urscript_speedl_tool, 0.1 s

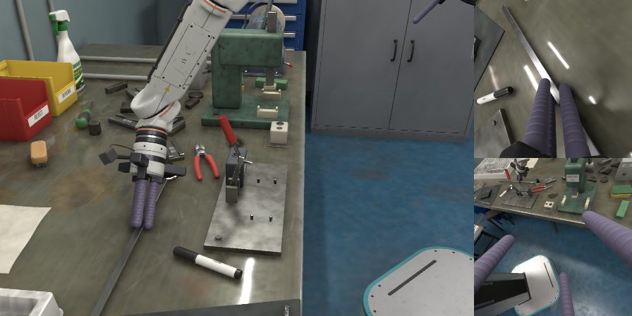R 469 232 1291, -72 61 -32, -63 -39 67, 116. L -192 547 720, -9 74 -67, -81 34 48, 18. Camera 1283, 0 49 87, 100 0 0

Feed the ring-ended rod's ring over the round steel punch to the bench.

speedl(in_tool([0.000, 0.000, 0.000, 0.00, 0.00, 0.00]), a=5) # right
rq_move(0) # right
speedl(in_tool([0.002, 0.001, 0.015, 0.00, 0.00, 0.00]), a=5) # left
rq_move(181) # left
